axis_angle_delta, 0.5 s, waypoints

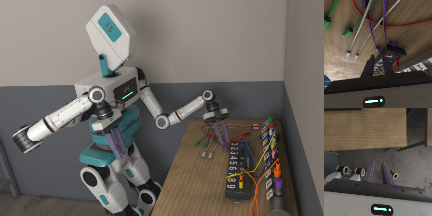R 336 -361 1049, 25 0 -97, 0 -100 0, 27. L 593 178 852, 43 -42 -80, 72 70 2, 27. Base. Camera 1005 -1170 1659, -46 80 -39, 89 45 -11

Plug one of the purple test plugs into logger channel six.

right position: 0.0 0.0 0.0
left position: -0.1 -0.2 -3.5; rotation: -0.07 0.10 0.99 8.8
base: 0.0 0.0 0.0
